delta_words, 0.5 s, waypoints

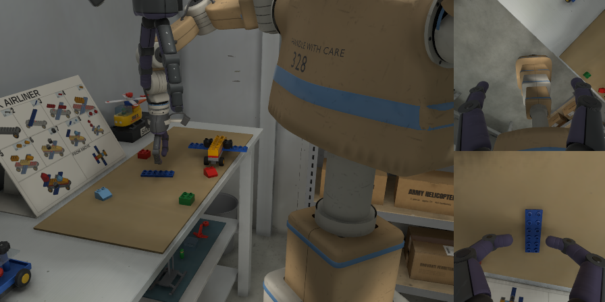R -191 476 1140, 0 100 0, -7 0 -100, 46, tips 0 -32 130, 0 31 131. L -93 131 570, 0 100 0, -42 0 91, 126, tips 0 75 146, 0 -74 147. Base. Camera 1326, 0 36 93, 100 0 0

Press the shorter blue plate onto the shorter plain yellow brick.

R left 15 down 5 near 9 ccw 1 open 1t500499500i500500499 L right 0 tipaway 0 B500500500
